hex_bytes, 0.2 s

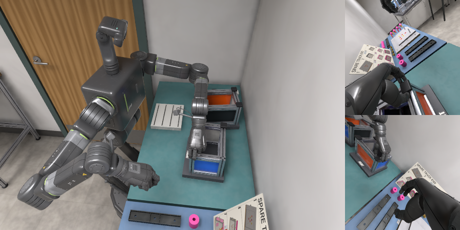R -126 731 398, 0 100 0, 99 0 11, 43, tips 15 18 124, 24 75 126, 6 76 125, -10 40 66, -22 39 59. L 70 860 615, 0 100 -1, 15 1 99, 30, tips 14 -21 124, 24 -67 125, 6 -67 125, -10 -43 56, -22 -42 51. Base. Camera 1904, -2 70 71, 100 3 0

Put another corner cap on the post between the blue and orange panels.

8008008008008008008D1800800800800800800800800800800800800800800800800800800800800800A7580481E8048017DF8038017E0803800800800800800800800800800
